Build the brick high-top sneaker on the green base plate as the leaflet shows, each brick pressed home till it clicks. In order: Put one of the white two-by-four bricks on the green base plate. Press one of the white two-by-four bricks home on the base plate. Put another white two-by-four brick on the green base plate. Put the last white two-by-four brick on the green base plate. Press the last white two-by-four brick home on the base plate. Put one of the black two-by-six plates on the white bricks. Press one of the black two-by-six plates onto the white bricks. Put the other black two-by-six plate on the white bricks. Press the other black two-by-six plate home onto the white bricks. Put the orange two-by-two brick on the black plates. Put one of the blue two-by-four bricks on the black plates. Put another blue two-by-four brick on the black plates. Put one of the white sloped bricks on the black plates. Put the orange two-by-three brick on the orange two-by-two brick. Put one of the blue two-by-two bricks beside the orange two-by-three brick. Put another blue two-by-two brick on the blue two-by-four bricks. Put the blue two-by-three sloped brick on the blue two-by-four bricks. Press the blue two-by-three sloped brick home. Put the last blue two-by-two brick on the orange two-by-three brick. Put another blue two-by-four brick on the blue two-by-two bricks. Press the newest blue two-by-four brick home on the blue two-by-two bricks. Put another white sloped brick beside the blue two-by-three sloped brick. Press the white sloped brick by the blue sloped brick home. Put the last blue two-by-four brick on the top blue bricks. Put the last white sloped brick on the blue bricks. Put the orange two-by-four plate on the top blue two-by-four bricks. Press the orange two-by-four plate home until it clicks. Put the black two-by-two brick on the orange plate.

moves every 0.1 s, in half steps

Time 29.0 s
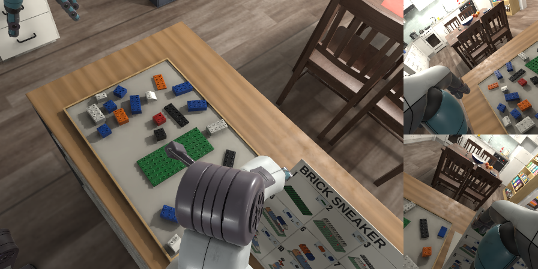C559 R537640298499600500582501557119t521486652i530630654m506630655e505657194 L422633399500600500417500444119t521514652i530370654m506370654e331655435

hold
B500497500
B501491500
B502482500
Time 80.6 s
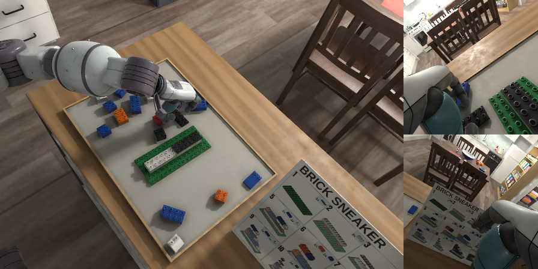C559 R554623246499600500582501557119t521486652i530630654m506630655e505648154 L507704387501600499420500440021t524471633i525413635m509446592e381684410

L494506508503484502500
hold
hold
hold
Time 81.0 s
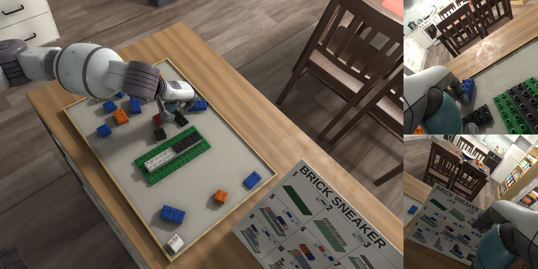C559 R554623246499600500582501557119t521486652i530630654m506630655e505648154 L506705388500600500424500434021t524471633i525413635m509446592e382683409

L507504493500500500500
L515510486
L513520487
L506526495
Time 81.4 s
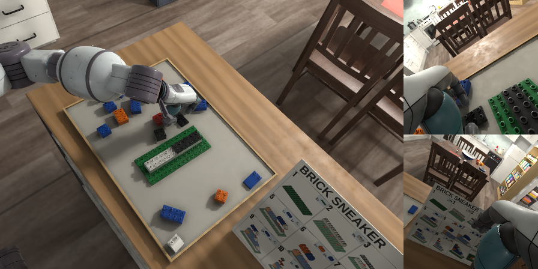C559 R554623246499600500582501557119t521486652i530630654m506630655e505648154 L508707386500600500424500434021t524471633i525413635m509446592e384685408

L500526500
L497524501t500498500i500502500
L497516501t500495500i500505500
L500508500
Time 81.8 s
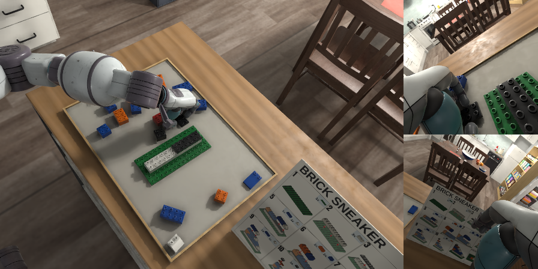C559 R553623246499600500582501557119t521486652i530630654m506630655e505648154 L508711386500600500425500434019t524469633i525415635m509446592e383687408

Li501505500
L501504498i501505500
Lt500499500
Lt500501499i500501500
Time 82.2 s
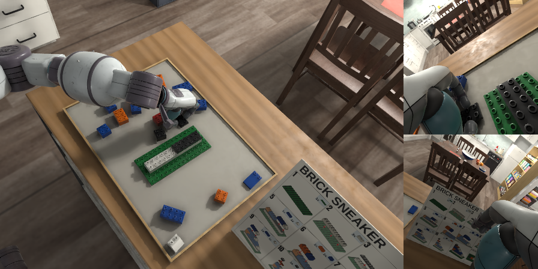C559 R554623246499600500582501557119t521486652i530630654m506630655e505648154 L508712386500600500425500434014t524466633i526419635m509446592e383687408

Lt501499499i500501499m500500498
Lm500500496
Lt500497500i500503500
Lm500500496
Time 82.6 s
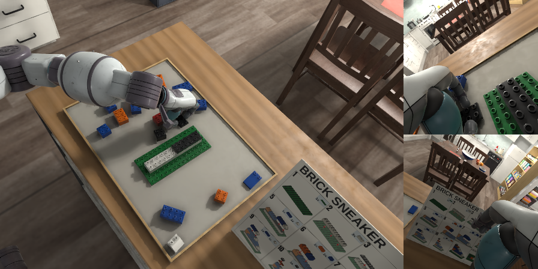C559 R554623246499600500582501557119t521486652i530630654m506630655e505648154 L508712386500600500424500434013t524466633i526419635m509445589e383687408

L500502500
L500496500
L500490500
L500482500t501497499i501504499
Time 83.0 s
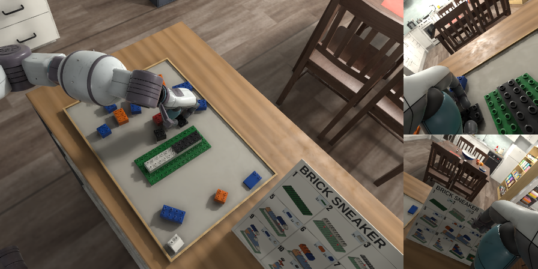C559 R554623246499600500582501557119t521486652i530630654m506630655e505648154 L508710386500600500424500434013t524466633i526420635m509445587e383687408

L499476497500502500500t501496499i501504499m500500499
L495478489500510500500t501495498i501505498m500500498
L490482479500522500500t500494498e486488510
L483480462500542500500t500493498i500506498m500500498e475486515
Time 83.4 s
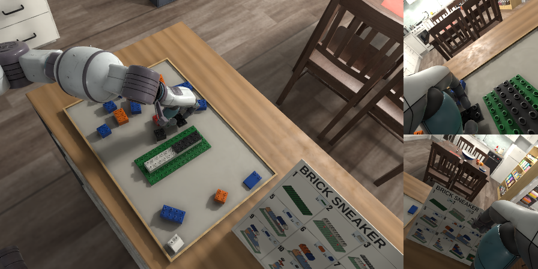C559 R554623246499600500582501557119t521486652i530630654m506630655e505648154 L507706382500600500417500444013t524466634i526420635m509445585e382685409

L477474445500560500500t500493497i501507497m500500498e467488516
L471474432497572501500e465490515
L468474427497578501500t501491497i501508497m500499497
L467480424497582501500
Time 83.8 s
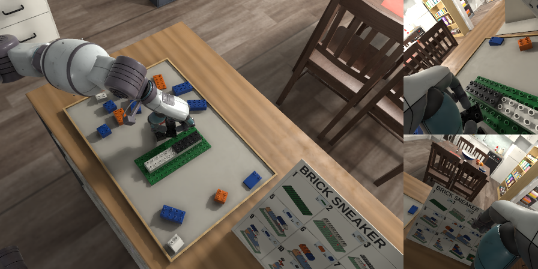C559 R554623246499600500582501557119t521486652i530630654m506630655e505648154 L501701368500600501400500494013t524466634i526420636m509445582e376682412

L467486424497582501500i502509496m500499497
L467492424497582501500
L467498424497582501500
L469504428497578501500e517508492
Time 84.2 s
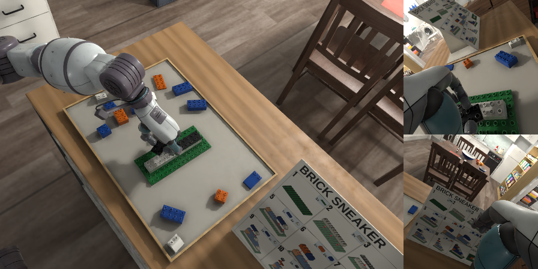C559 R554623246499600500582501557119t521486652i530630654m506630655e505648154 L494699352501600502414500551013t524466634i527420635m509444580e376683412

L472506438496568502500e524508490
L481506453496552502500e524508490
L488508468496534502500
L495512487499516502500
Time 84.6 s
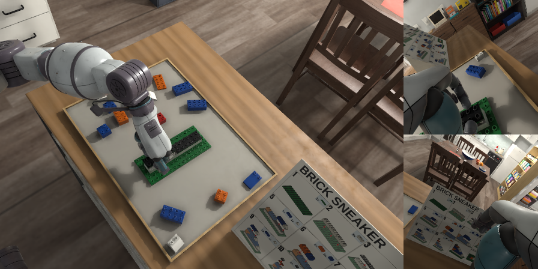C559 R554623246499600500582501557119t521486652i530630654m506630655e505648154 L490701343501600500436500577013t524466634i527420635m509444580e380685410

L501516498499506502500
L503518502
L502518501
L500512500
